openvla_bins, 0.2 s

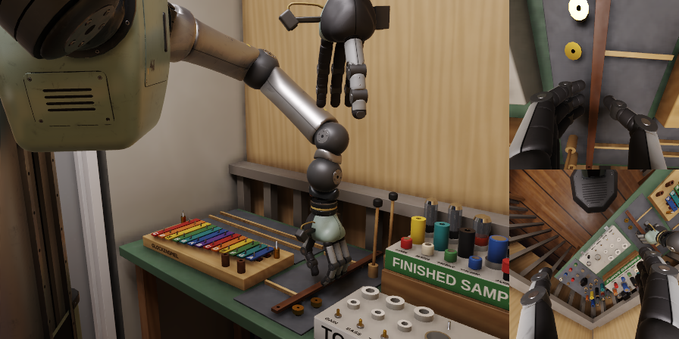R 133 -100 674, 2 97 23, -4 -23 97, 126, tips 0 -75 145, 23 74 147, 0 74 147, -23 74 147. L 158 237 1064, 2 97 23, -68 -16 71, 27, tips 0 23 145, 23 -22 147, 0 -22 147, -23 -21 147. Base. Camera 531, -3 -97 -24

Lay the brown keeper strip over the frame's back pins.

128 128 128 128 128 128 255 128 128 128 128 128 128 128 128 128 128 128 128 133 138 134 128 128 128 56 128 128 128 128 128 128 128 128 128 128 128 128 128 128 128
